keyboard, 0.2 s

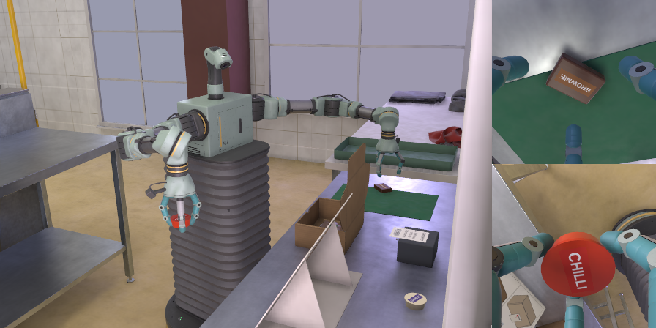R -203 617 1337, 0 100 0, -15 0 99, 46, tips 0 -29 147, 29 18 147, -25 16 147. L 585 761 2123, 0 100 0, 97 0 -23, 90, tips 0 53 147, 46 -26 147, -46 -27 147. Base. Camera 846, -1 32 95, 100 3 0

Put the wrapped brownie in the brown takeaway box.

R> x15 L> a9 f25 s8 x6 thumb 0 -2 0 index -3 2 0 middle 3 2 0
